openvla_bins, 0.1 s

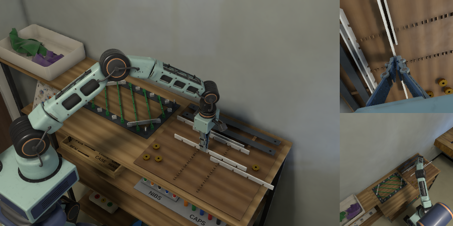R 139 135 1469, 0 74 67, -55 56 -62, 4. Base. Camera 1147, 0 -74 -67

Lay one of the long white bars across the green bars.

121 119 128 128 125 126 0 128 128 128
